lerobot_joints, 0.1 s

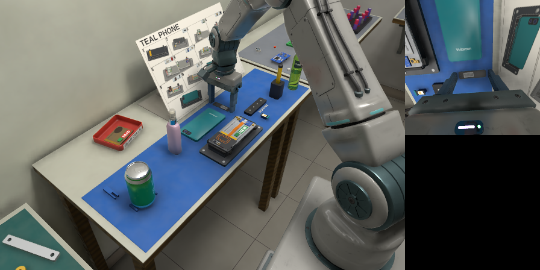R joints 29 44 -6 93 6 44 -121, 524 -300 752, -1 1 -100, 99 -10 -1, 73. Torso joints 406. Base. Camera 120 431 1359, 41 -62 -67, -84 -55 0
{"j1.pos": 29.0, "j2.pos": 43.8, "j3.pos": -5.6, "j4.pos": 93.2, "j5.pos": 5.7, "j6.pos": 44.1, "j7.pos": -121.3, "grip.pos": 66, "t1.pos": 406.0, "forward.pos": 0.0, "left.pos": 0.0, "turn_left.pos": 0.0}

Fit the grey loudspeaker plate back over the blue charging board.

{"j1.pos": 28.9, "j2.pos": 44.1, "j3.pos": -5.7, "j4.pos": 93.1, "j5.pos": 5.6, "j6.pos": 44.4, "j7.pos": -121.1, "grip.pos": 30, "t1.pos": 405.6, "forward.pos": 0.1, "left.pos": 0.0, "turn_left.pos": 0.0}
